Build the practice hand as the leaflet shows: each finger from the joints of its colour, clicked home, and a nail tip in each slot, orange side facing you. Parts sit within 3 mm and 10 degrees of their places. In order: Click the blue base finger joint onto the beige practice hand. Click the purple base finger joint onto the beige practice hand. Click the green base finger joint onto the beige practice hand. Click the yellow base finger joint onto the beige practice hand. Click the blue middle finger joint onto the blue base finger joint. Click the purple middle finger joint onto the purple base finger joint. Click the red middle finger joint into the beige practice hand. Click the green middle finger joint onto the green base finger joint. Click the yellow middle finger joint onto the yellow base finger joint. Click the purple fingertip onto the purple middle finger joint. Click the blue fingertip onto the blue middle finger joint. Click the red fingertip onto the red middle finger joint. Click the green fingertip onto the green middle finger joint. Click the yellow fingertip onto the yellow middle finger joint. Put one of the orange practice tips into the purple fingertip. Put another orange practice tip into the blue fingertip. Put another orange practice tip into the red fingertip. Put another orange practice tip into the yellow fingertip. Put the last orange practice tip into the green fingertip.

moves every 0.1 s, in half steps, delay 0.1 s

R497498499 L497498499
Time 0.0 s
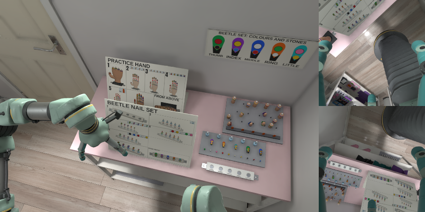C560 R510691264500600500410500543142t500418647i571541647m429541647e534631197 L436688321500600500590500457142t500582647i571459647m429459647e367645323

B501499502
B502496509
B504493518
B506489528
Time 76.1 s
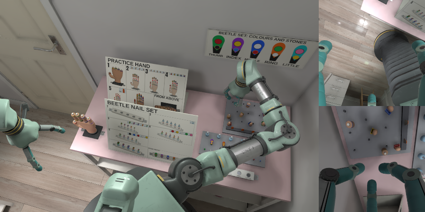C560 R572753398499600504419502442030t500477646i519511646m480511647e588701327 L380688322500600500578500563142t500582647i571459647m429459647e348645261

R610552519502530498500e493516509
R578558520502518498500e489518518
R552562522e484522527
R528560522e484516525
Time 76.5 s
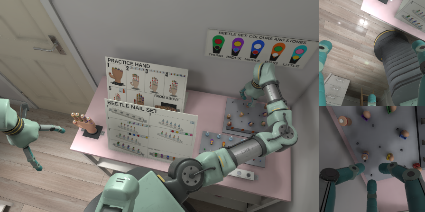C560 R591763401500600504410502457030t500477646i519511646m480511647e588703327 L380688322500600500578500563142t500582647i571459647m429459647e348645261

R515554518e484516527
R506536511
hold
hold
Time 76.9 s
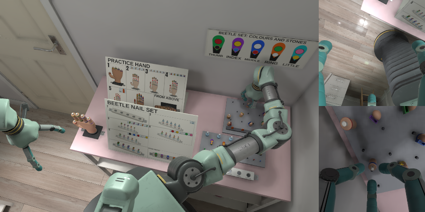C560 R594772405501600504410503457030t500477646i519511646m480511647e585706332 L380688322500600500578500563142t500582647i571459647m429459647e348645260

R497496496502500500500
hold
hold
R499514496
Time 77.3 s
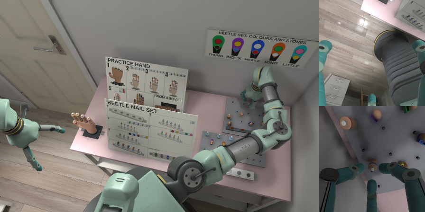C560 R593772405501600505410503457030t500477646i519511646m480511647e585707331 L380688321500600500578500563142t500582647i571459647m429459647e348645260

R499530496
R499536496
R499530496
R500516498
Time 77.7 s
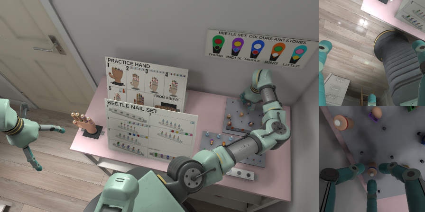C560 R593777405501600505410503457030t500477646i519511646m480511647e585708332 L380688322500600500578500563142t500582647i571459647m429459647e348645261

R499506496
hold
hold
hold
hold
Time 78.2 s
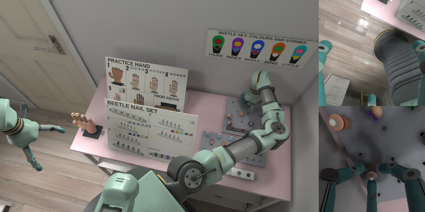C560 R593779404501600505410503457030t500477646i519511646m480511647e585709332 L380688322500600500578500563142t500582647i571459647m429459647e348645261

hold
R497496496
R495496497
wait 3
R502496498
R504494497
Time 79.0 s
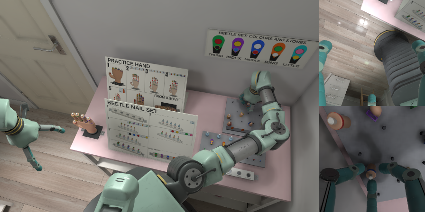C560 R593779404501600505410503457030t500477646i519511646m480511647e585709332 L380688322500600500578500563142t500582647i571459647m429459647e348645261

hold
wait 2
Rt500504500i497498500m503498500
Ri496498500m504498500
Rt500504500i496498500m504498500
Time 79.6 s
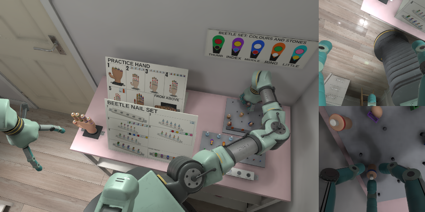C560 R593779404501600505410503457028t500478646i519511646m481511647e585709332 L380688322500600500578500563142t500582647i571459647m429459647e348645261

Rt500504500i496498500m504497500
Rt500504500i496498500m504497500
Rt500504500i496498500m504497500
Rt500505500i496497500m505498500
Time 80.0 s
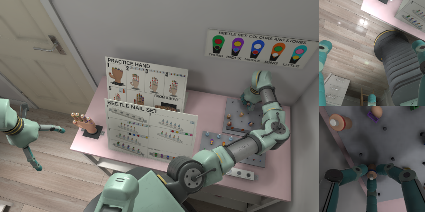C560 R593779404501600505410503457017t500483646i514508647m485508647e585709332 L380688322500600500578500563142t500582647i571459647m429459647e348645261

Rt500501499i499499499m502499499
Rt500510495i487492492m513493492
Rt500519488i475486482m524486482
R500494498t500525484i469482475m530482475
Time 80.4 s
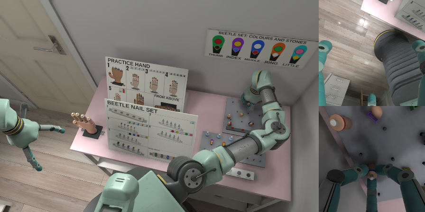C560 R593779404501600505410503457013t500485646i513507646m488507647e585709332 L380688322500600500578500563142t500582647i571459647m429459647e348645261

R499478496t500519489i475486483m524486483
R497456496t500516491i478487485m521488485
R489434494e507480495
R474420492500498500500e507480495
